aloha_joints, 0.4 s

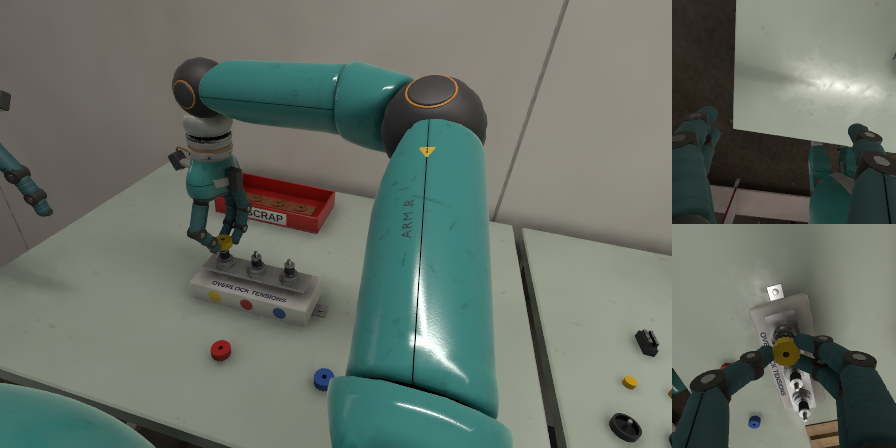R joints 142 39 -93 84 115 -84 91, 511 28 106, 2 0 -100, 95 -32 2, 17, tips 0 -17 145, 12 17 146, -12 17 146. L joints 150 98 -96 113 -64 100 -44, 430 318 180, 0 0 -100, 0 -100 0, 126, tips 0 75 145, 12 -74 147, -12 -74 147. Torso joints 341. Base. Camera 27 -204 482, 83 9 -55, 15 -99 6
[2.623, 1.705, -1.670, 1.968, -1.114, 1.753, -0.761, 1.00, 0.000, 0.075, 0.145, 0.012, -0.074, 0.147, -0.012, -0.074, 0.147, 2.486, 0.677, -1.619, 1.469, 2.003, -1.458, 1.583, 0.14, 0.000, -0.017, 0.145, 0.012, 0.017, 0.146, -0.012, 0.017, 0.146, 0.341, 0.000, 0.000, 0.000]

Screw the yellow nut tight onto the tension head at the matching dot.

[2.624, 1.705, -1.669, 1.967, -1.114, 1.754, -0.762, 1.00, 0.000, 0.075, 0.145, 0.012, -0.074, 0.147, -0.012, -0.074, 0.147, 2.566, 0.648, -1.748, 1.433, 2.113, -1.401, 2.499, 0.02, 0.000, -0.006, 0.141, 0.012, 0.008, 0.143, -0.012, 0.008, 0.143, 0.341, 0.000, 0.000, 0.000]
